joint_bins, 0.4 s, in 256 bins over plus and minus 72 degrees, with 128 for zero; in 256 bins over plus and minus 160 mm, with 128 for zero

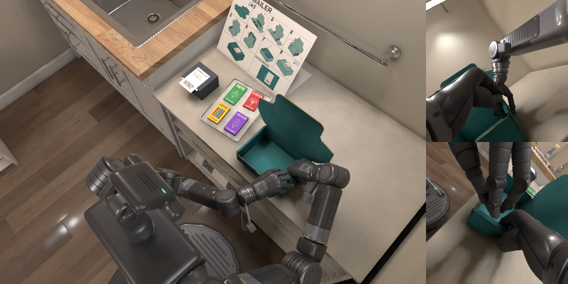R joints 57 21 -34 76 73 -94 -60, 534 -116 811, 0 -4 -100, -6 100 -4, 3, tips 16 42 123, 21 60 125, 4 60 123, -12 60 120, -27 60 109. L joints 29 3 -61 112 -44 -59 55, 474 -120 897, 74 -25 -62, -59 20 -79, 0, tips 14 -41 125, 22 -50 125, 4 -50 125, -13 -51 122, -28 -53 109. Torso joints 227. Base. Camera 100 -290 1979, 24 39 -89, 74 -66 -9

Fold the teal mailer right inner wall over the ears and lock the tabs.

128 128 128 128 128 128 128 1 128 128 128 128 127 128 128 128 128 128 128 128 128 128 128 127 129 128 127 127 129 130 0 128 128 128 128 127 128 128 128 128 128 128 128 128 128 128 128 128 128 128
